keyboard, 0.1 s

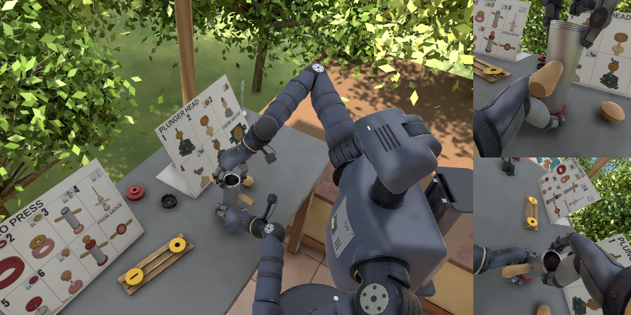R 12 872 773, -1 100 0, -96 -1 -28, 49, tips 15 14 125, 24 78 126, 6 78 126, -10 41 65, -21 39 58. L 19 1019 774, -13 63 76, 98 21 0, 65, tips 19 -14 125, 21 -98 125, 1 -90 130, -10 -40 67, -22 -39 59. Base. Camera 1858, 2 70 71, 100 -3 0

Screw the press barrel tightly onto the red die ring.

R> e8 x16 thumb 0 2 -1 index -1 -2 -1 middle 0 -2 -1 ring 0 0 -2 little 1 0 -1 L> x15
